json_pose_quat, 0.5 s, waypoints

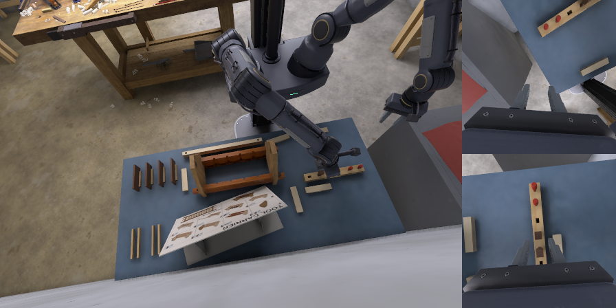R 538 117 96, 0 34 -94, 100 0 0, 38. L 422 359 192, 0 0 -100, -58 -82 0, 38. Base. Camera 794 -241 947, -43 -3 -90, 15 98 -10
{"right": {"position": [0.538, 0.117, 0.096], "rotation": [0.121, -0.698, -0.695, -0.121], "gripper": 0.038}, "left": {"position": [0.422, 0.359, 0.192], "rotation": [0.001, 0.953, -0.302, -0.002], "gripper": 0.038}, "base": [0.000, 0.000, 0.000]}

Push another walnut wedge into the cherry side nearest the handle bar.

{"right": {"position": [0.538, 0.128, 0.062]}, "left": {"position": [0.422, 0.359, 0.191]}}
